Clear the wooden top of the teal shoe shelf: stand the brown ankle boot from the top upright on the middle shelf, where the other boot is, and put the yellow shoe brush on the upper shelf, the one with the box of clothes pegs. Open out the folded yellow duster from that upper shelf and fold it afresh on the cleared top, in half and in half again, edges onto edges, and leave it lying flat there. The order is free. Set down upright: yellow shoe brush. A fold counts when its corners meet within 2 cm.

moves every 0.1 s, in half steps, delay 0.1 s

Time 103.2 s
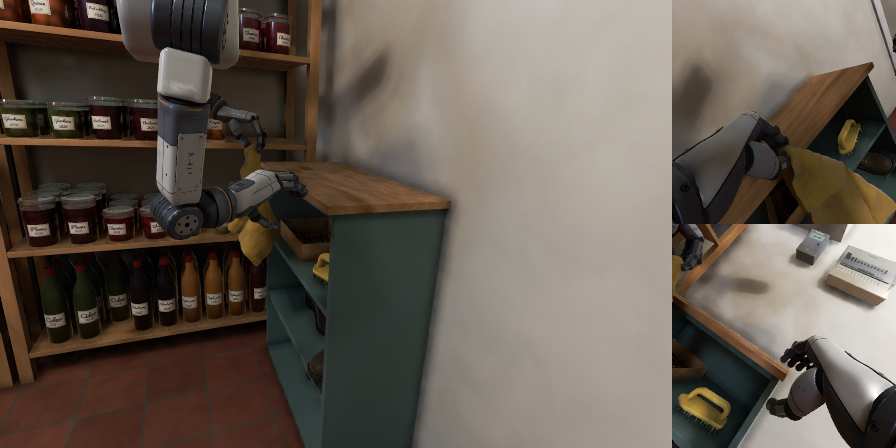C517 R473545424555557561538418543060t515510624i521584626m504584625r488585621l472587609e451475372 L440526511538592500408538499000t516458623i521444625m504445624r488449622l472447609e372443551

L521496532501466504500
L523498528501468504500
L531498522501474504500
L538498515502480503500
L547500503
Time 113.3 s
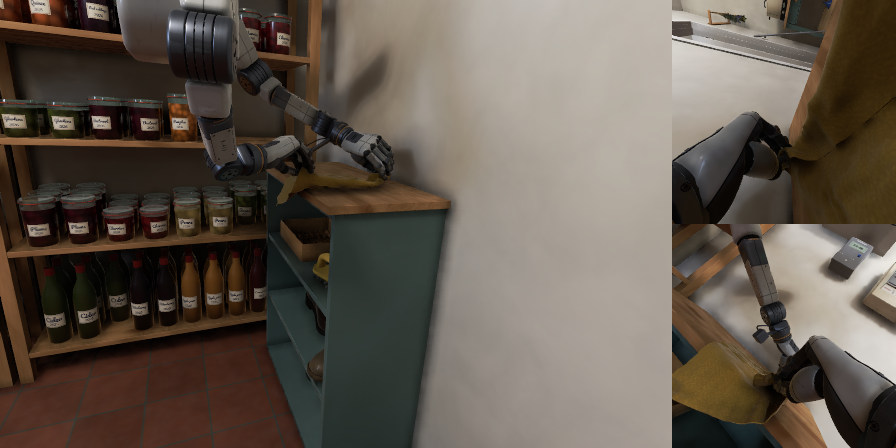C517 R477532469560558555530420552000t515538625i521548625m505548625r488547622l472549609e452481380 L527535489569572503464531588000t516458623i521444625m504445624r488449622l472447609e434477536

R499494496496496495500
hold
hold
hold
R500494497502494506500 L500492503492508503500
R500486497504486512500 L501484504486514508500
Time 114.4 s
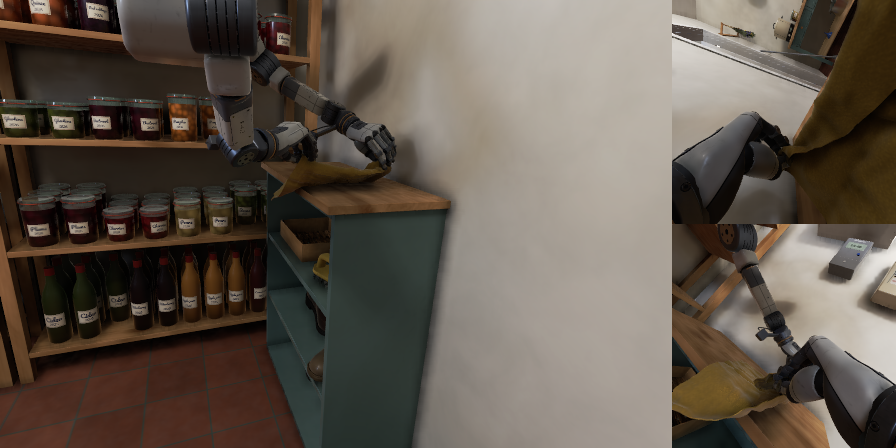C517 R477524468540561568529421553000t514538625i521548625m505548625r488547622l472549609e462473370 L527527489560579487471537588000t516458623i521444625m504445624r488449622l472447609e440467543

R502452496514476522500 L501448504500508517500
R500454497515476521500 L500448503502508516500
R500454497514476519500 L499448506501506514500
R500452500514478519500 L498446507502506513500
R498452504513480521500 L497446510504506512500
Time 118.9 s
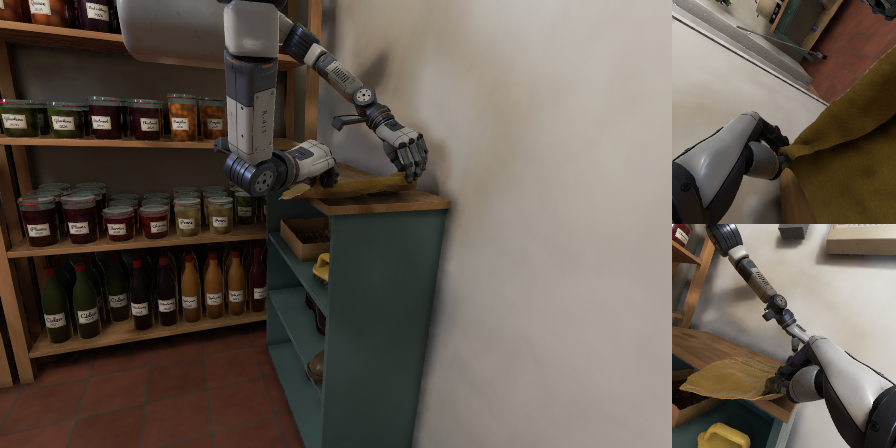C517 R488532436526561575553426542000t514538625i521548625m505548625r488547622l472549609e470462364 L539533461539592496459521589000t515458623i521444625m504446624r488449622l472447609e468457519

R507516482494506492500 L507516482497498500500
R503512488496502495500 L505512489496498498500
L502506496497498500500
hold
R500500500
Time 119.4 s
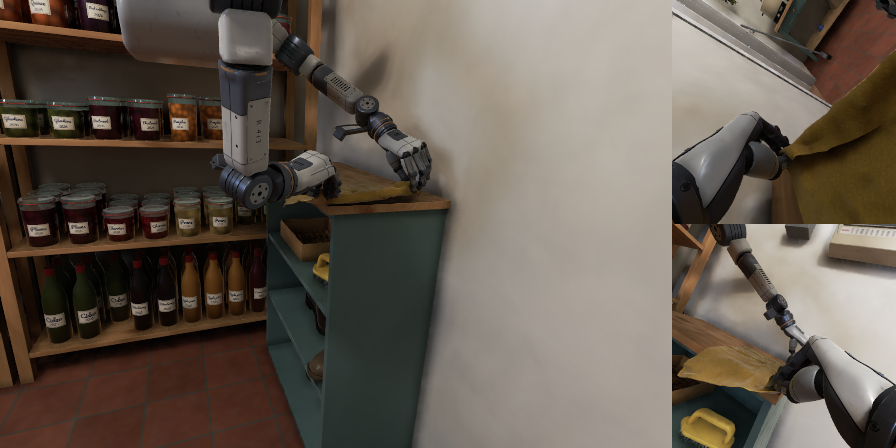C517 R490537432533563570549425544000t514538625i521548625m505548625r488547622l472549609e468464365 L541536456539592494458524587000t515458623i521444625m504446624r488449622l472447609e465463512

hold
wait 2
R502500499 L500496497499500498500
L502492493
R504500499 L506488488496500498500
R506500498 L510486483495500496500
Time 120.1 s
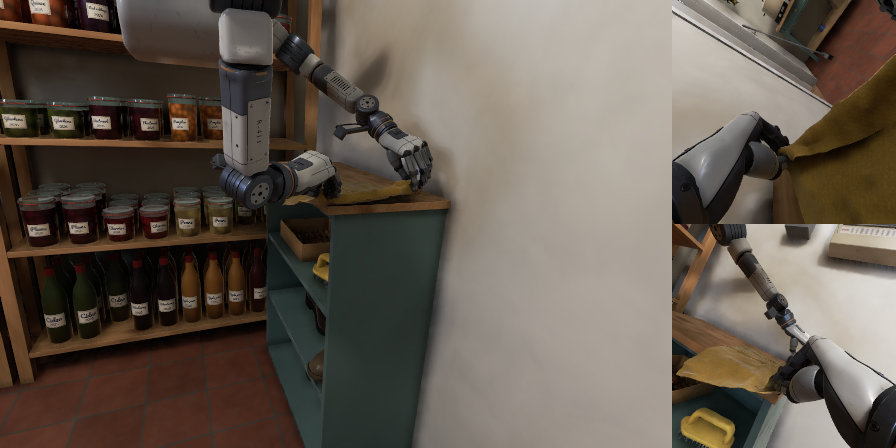C517 R490537431533563570549425544000t514538625i521548625m505548625r488547622l472549609e468464365 L541535455540591493458525587000t515458623i521444625m504446624r488449622l472447609e465463512

R506500498 L509484481495498494500
R506500498 L509482479497498492500
R506500498 L509480479496498491500
R506500498 L509482479493498490500
R506500498 L509482481493496490500
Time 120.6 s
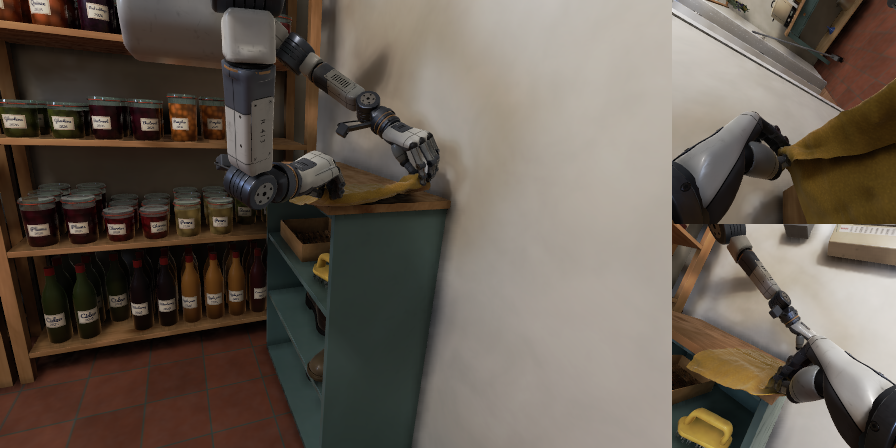C517 R492536431533563570549425544000t514538625i521548625m505548625r488547622l472549609e469464365 L544530450546588490458532585000t515458623i521444625m504446624r488449622l472447609e466463511

R504500499 L509484481495494489500
R504500499 L507486485495494489500
L503494490496494491500
L500498497498496494500i499506498
L499498498
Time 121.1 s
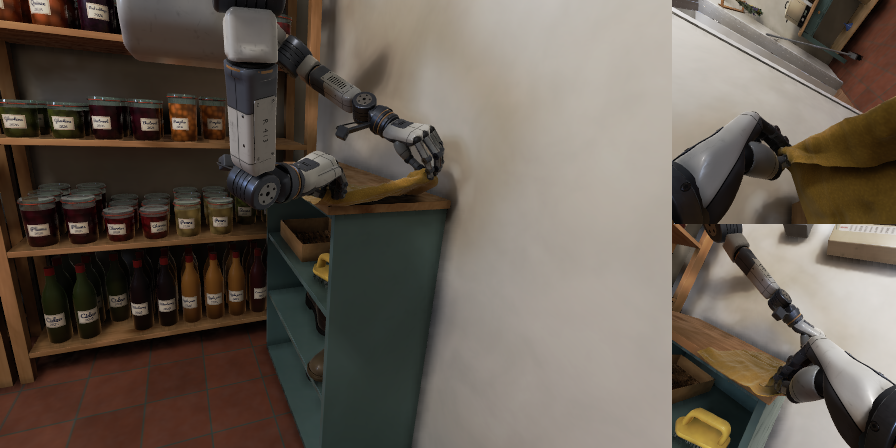C517 R493536431533563570549425544000t514538625i521548625m505548625r488547622l472549609e469464365 L546527446554583488457540581000t515458623i521444625m504446624r488449622l472447609e464465509

hold
hold
R500496500501500502500 L500498503500502503500
R500488500503500500500 L500494507500506503500
R500478503503500500500 L499486513501506502500
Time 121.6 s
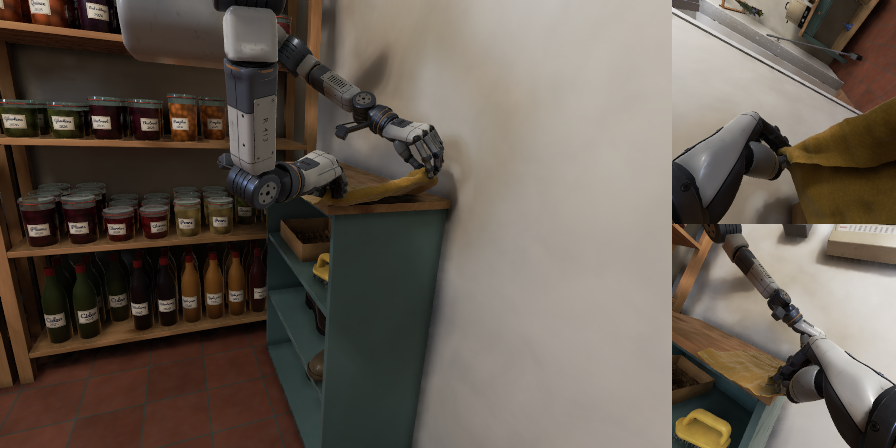C517 R493536431533563571550425544000t514538625i521548625m505548625r488547622l472549609e469464365 L546526446554583488458539582000t515458623i521444625m504446624r488449622l472447609e465465510

R498468504503500500500 L495482516501506502500
R496460505 L494476522498506501500
R495456506502498499500 L492476526498504501500
R494460512503498500500 L491476529501504504500
R491466519504498502500 L489480533504506509500
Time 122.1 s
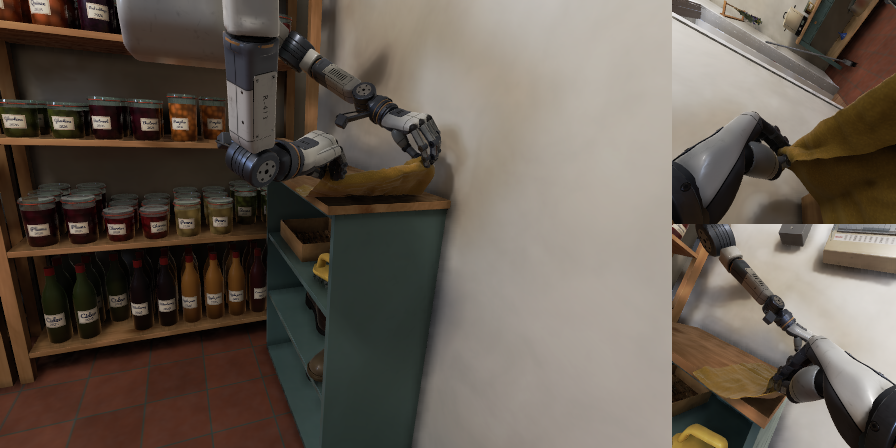C517 R492526432532561572549424543000t514538625i521548625m505548625r488547622l472549609e471457361 L544521452552584485461539584000t515458623i521444625m504446624r488449622l472447609e465461518

R488474528507498502500 L488484541508508514500
R486480535506498505500 L487488544510508517500
R482482540508496507500 L486490545511510519500
R481484541508496507500e506510508 L484494546511510519500
R482490540506498505500 L486498545510508517500m500501500
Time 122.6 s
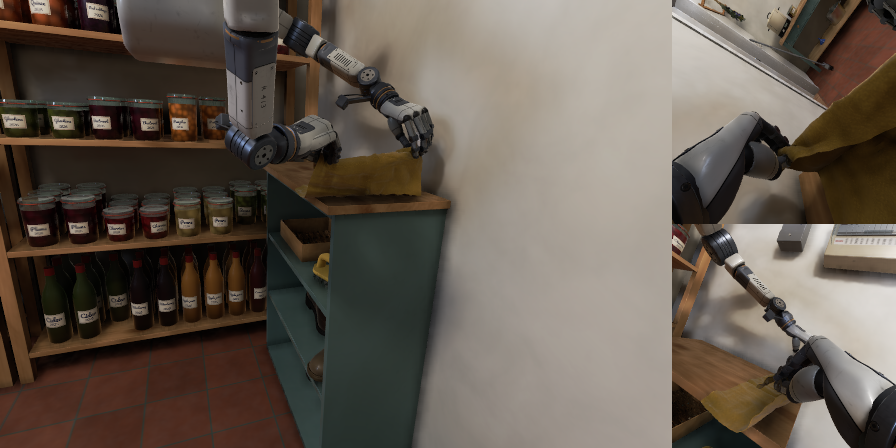C517 R488520441528558576552424539000t514538625i521548625m505548625r488547622l472549609e471456360 L540518463538592489464526589000t515458623i521444625m504446624r488449622l472447609e468450527

R482498540505498504500 L486504545509506513500
R482506540 L487510544509502509500
R483512537 L485516538506500505500
R484516536 L485522538505500504500
R486518535 L484524536507500502500
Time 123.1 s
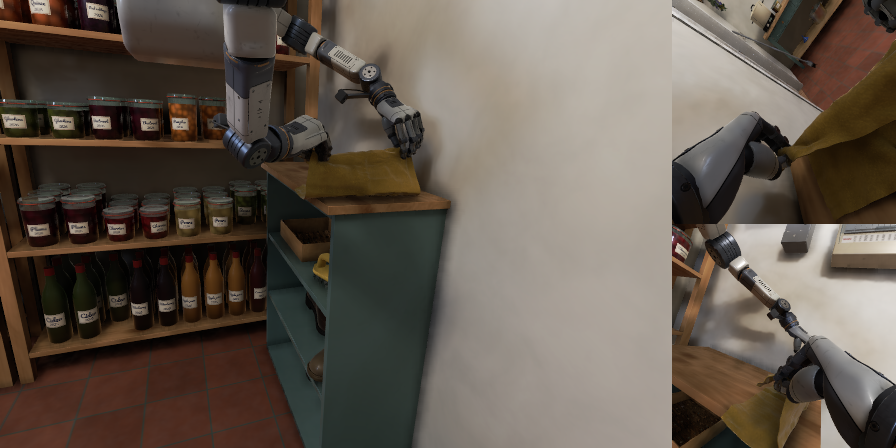C517 R483521452526557578553424538000t514538625i521548625m505548625r488547622l472549609e470462364 L536520475529595495464516592000t515458623i521444625m504446624r488449622l472447609e466448533

R486518535499500498500 L484524536507498502500
R483520535 L486524535507498502500
R485518531498498501500 L488524534506498501500
R489514525 L488520528506498501500
R493510520500500503500 L491514519504498502500e499494506
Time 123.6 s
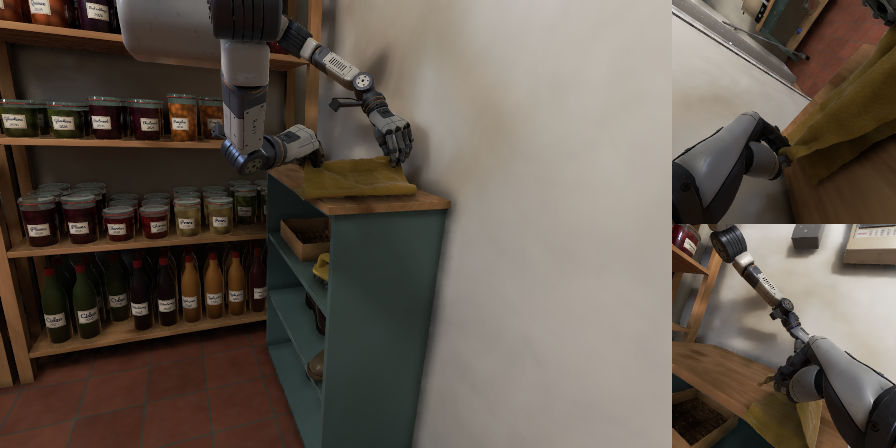C517 R480526461525557578553424539000t514538625i521548625m505548625r488547622l472549609e467470369 L532527485528596500463510592000t515458623i521444625m504446624r488449622l472447609e462450537

R495506514501500504500 L497506512504500502500
L499502506
hold
hold
hold
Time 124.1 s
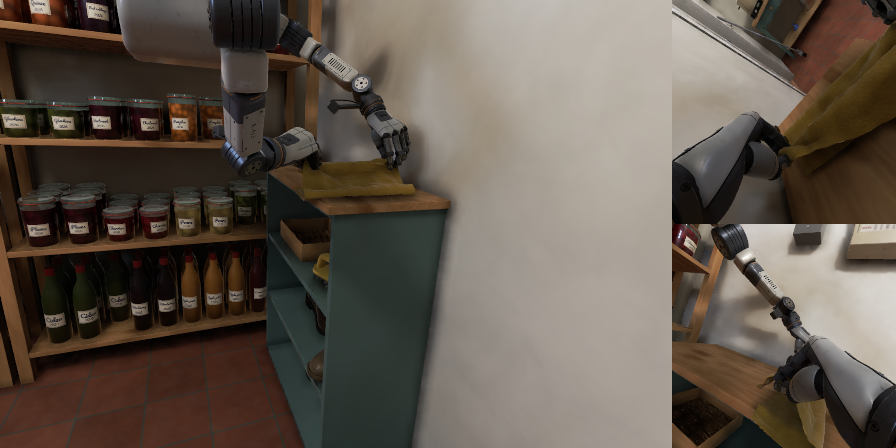C517 R479527464524558578554425539000t514538625i521548625m505548625r488547622l472549609e467472371 L531528487527596503463508592000t515458623i521444625m504446624r488449622l472447609e462449538

hold
R499506498499500498500 L502504499
R500512497495500496500 L502510496501498502500
R501520494494500495500 L502516496
R503524490492500493500 L504518495503500500500
R503526490491500494500 L502520493
R503526490491500494500 L502520493503498500500
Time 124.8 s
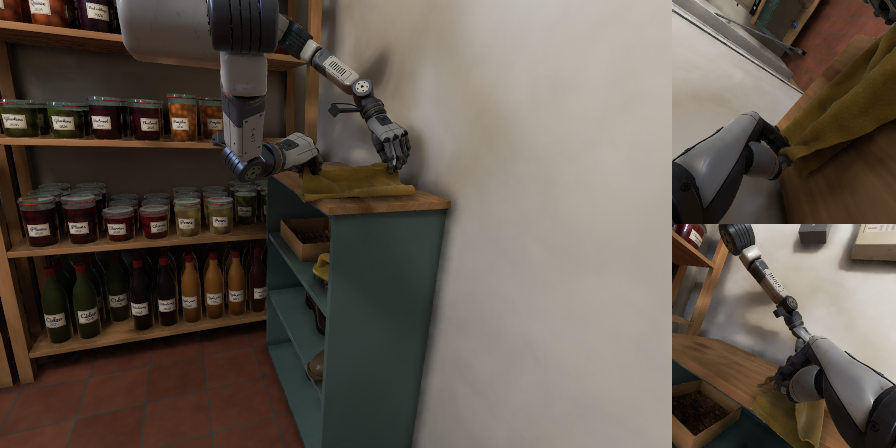C517 R479531462526560576551425542000t514538625i521548625m505548625r488547622l472549609e466473372 L531531487526597504462506592000t515458623i521444625m504446624r488449622l472447609e463451535

R501526492491500494500 L504520495503498500500
R502526493491500494500 L504520495
R502522493491500494500 L501516494502500499500
R501514494494500495500 L500512497
R500508497 L502506499
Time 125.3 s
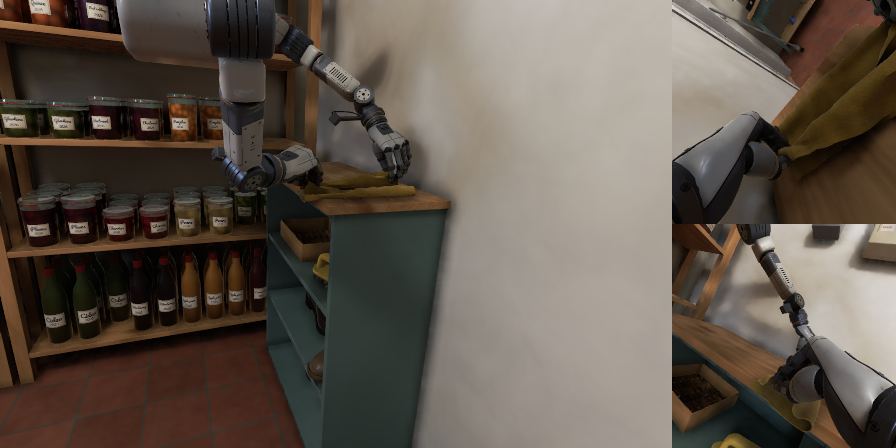C517 R480538460530565570547426548000t514538625i521548625m505548625r488547622l472549609e465474373 L532537485526596506461505592000t515458623i521444625m504446624r488449622l472447609e463454531

hold
hold
hold
R502492496501500502500 L501494494
R503486490502502503500e512488489 L505488489
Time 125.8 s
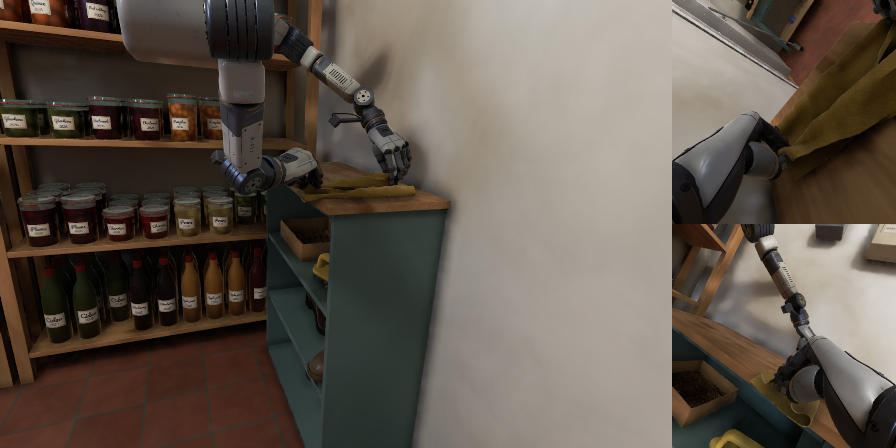C517 R480539460530565570546426549000t514538625i521548625m505548625r488547622l472549609e465475374 L532537485526596506461504592000t515458623i521444625m504446624r488449622l472447609e463455531

R505476484501502504500 L506478481
R508468477502502506500 L508470474
R510468473503502508500 L510470470
R512474469504504505500 L510476466
R512488466502502503500 L513488463e522482472
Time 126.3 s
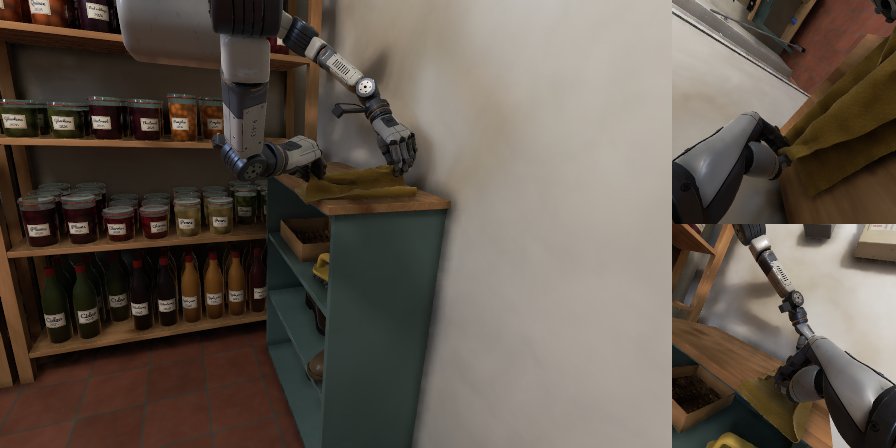C517 R482531454528565570551428546000t514538625i521548625m505548625r488547622l472549609e468469368 L534531478526596506461504592000t515458623i521444625m504446624r488449622l472447609e467450530

R514502468 L514498465e518494464
R511512475 L511506475e510508470
R505516484 L505514486e501516482
R498518501 L500520503500498500500e495520494
R492520516 L495520514
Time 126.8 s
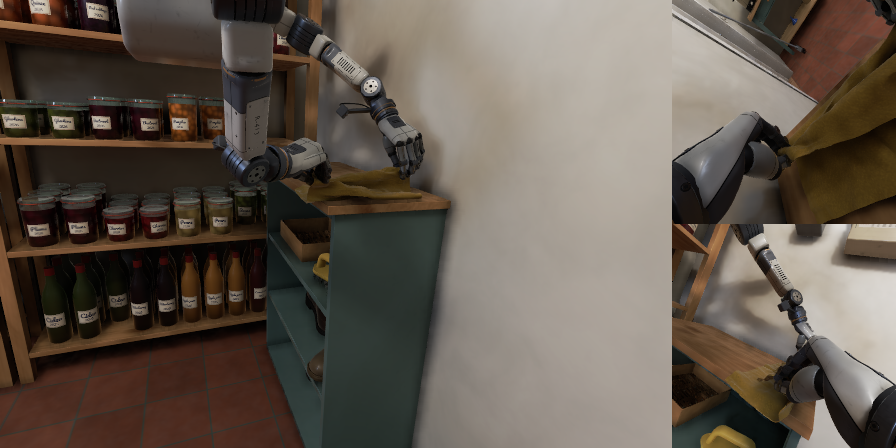C517 R485533447528565571552428546000t514538625i521548625m505548625r488547622l472549609e469466366 L537532472526596506461504592000t515458623i521444625m504446624r488449622l472447609e470449522

R489520525 L490520524
R489518525499500498500 L489518525
R489514523496498495500 L489514525
R489510523496498495500 L489510523
R489510523498498494500 L491506521
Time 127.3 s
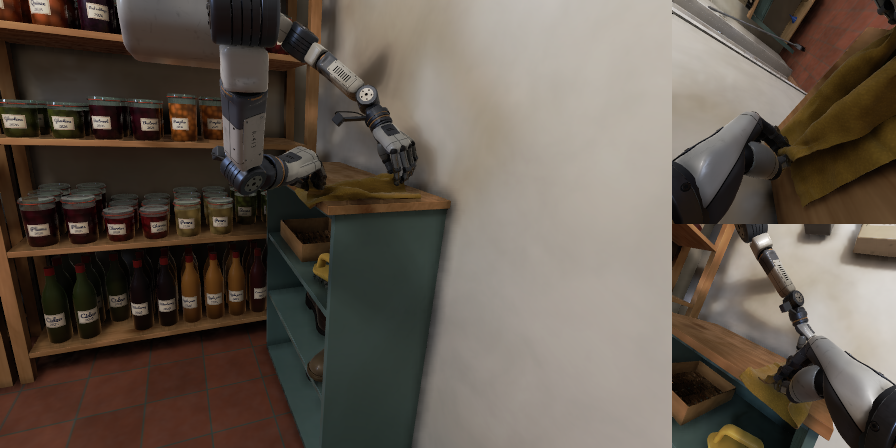C517 R482538454529565570550427547000t514538625i521548625m505548625r488547622l472549609e467471370 L534536478526596507460504592000t515458623i521444625m504446624r488449622l472447609e467453526

R491510521498498494500 L491506519
R493506515496498495500 L493506515
R496504508 L497504510
R498502504
hold
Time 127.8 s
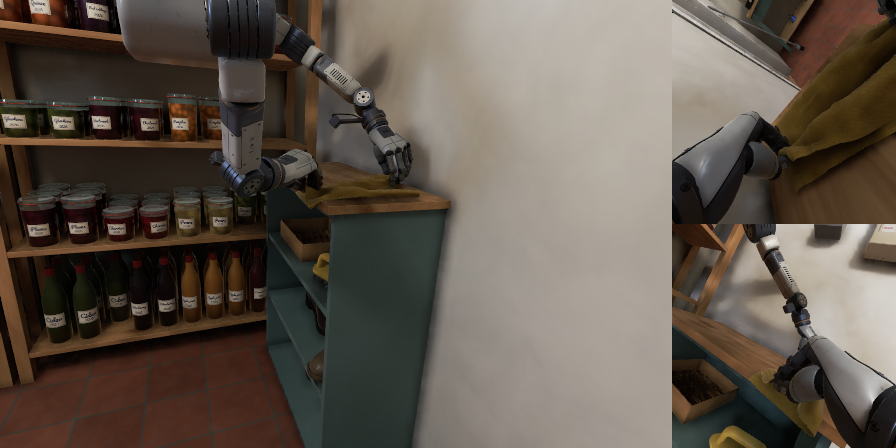C517 R480540458531565569547426549000t514538625i521548625m505548625r488547622l472549609e465474373 L532538482526596507460504592000t515458623i521444625m504446624r488449622l472447609e465455529

hold
L498500501i500506498
R498500501 L498500504t501500499i500501499m500497500r499495500l499495501
L499500506t500512501i500491500m500488501r499485501l499489501
R497500502 L499500506t500520502i500484500m500484501r500481500l500481500
R497498502t501509497i499498499m499502499r499505500l499505501 L498500507t500519502i500484501m500485501r501487499l500486499
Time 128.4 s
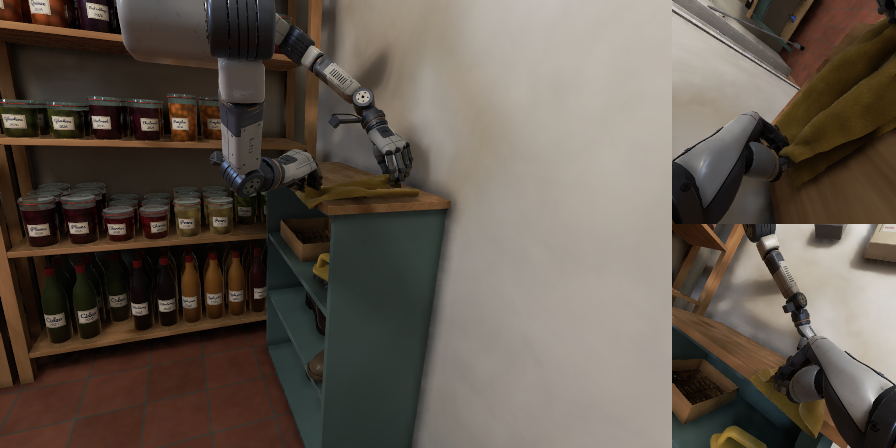C517 R480540458530565569547426549000t514538625i521548625m505548625r488547622l472549609e465475373 L532538483526596507460504592008t515463623i521440625m504439625r487440622l472440610e464455529

R500498503t501497499i500512502m499511500r499515502l499512501 L498500507i500491500r501490499l501493499
R500496503t501490500i500516501m500519501r499517500l500518500 L499500508r500495500l501494499
R500496503t502489500i500519501m500514500r501512500l500513500 L499500508
R501496502i500511498m500509500r501508499l501506499 L499500508l500496500
R501494502t500496500i500506499l501504499 L498500507
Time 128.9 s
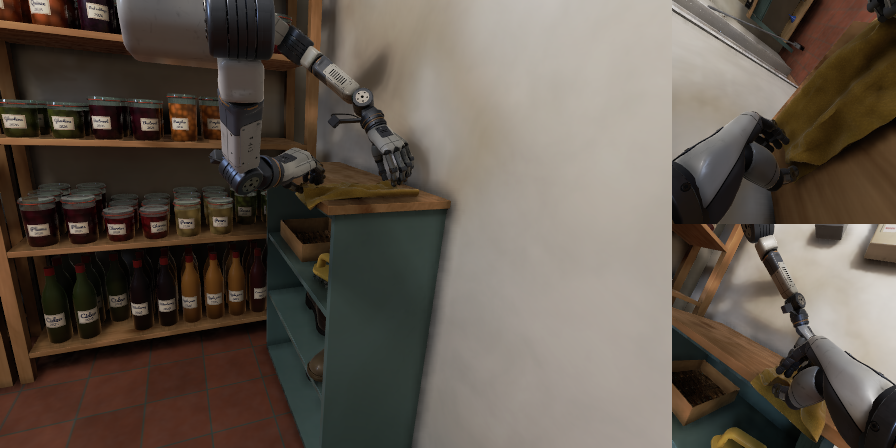C517 R479539459530565569547426549020t515529625i521563626m504564625r487563622l472565610e465474373 L532538485526596507460504592036t515479625i521428625m504427625r487427622l473426609e463455531

R500494503 L499500506
R500494503t500496500i500504500m500505500r500505500l500507500 L500500507
R497494500t500492500i500508500m500508500r500508500l500509500 L499500508
R493496498 L496498508t500502500i500498500m500498500r500498500l500498500
R482496493 L498494507
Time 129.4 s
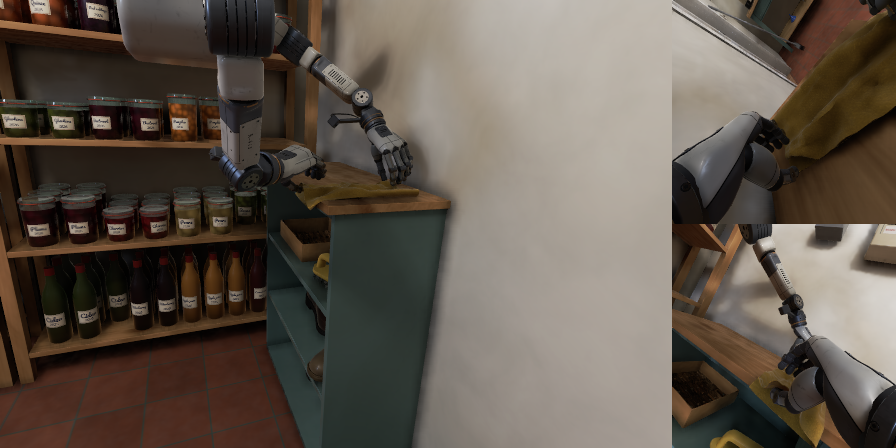C517 R479537459530565569547426549034t515523624i521571625m504572625r487572622l473574609e465474373 L531538487526596507460504592036t515479625i521428625m504427625r487427622l473425609e463455532

R475494489502500499500 L499490508t500504500i500495500m500496500r500496500l500496500
R471494484 L499484508
R476498480500500497500t500495500i500505500m500505500r500505500l500505500 L496480508
R487508472502504489500t500490500i500510500m500510500r500511500l500510500 L492470506e505464521
R497520462506508481500 L486460505
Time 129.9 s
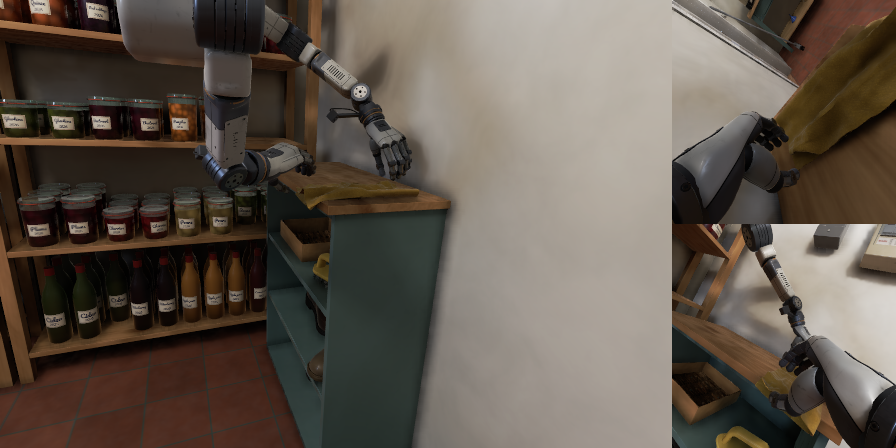C517 R473536455532564570545425548044t515518624i521577625m504576625r487577622l473579609e463473371 L530534489526596507460504592045t515483625i521423625m504423625r487423622l473421609e462452535

R507528455507510475500l500505500 L484454505
R510532453506510474500l500502500 L481454501
R509526461505510479500t500499500 L484464502
R507518472504508485500 L488474501
R505510486501504492500 L494486502
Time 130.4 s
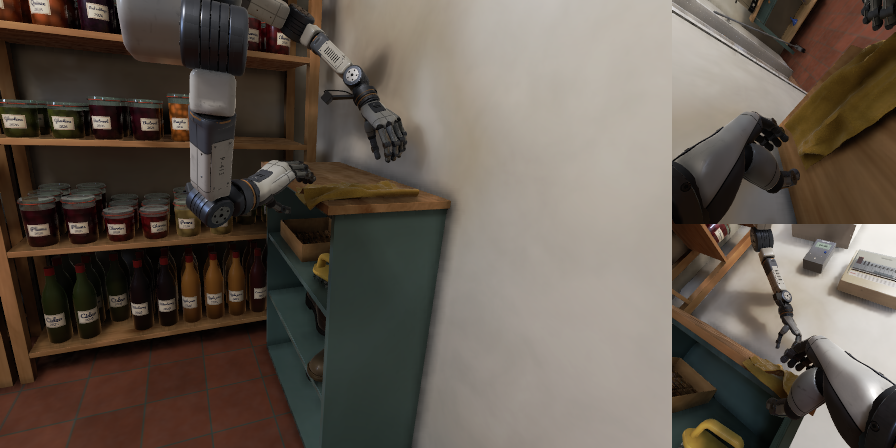C517 R475543444550552569532414540060t515510624i521584625m504584625r487585622l473587609e456479376 L526523490526596507460504592045t515483625i521423625m504423625r487423622l473421609e463439542

R502504496
hold
R500500500500500500500
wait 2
L499502498496502498500
L494506499489502495500
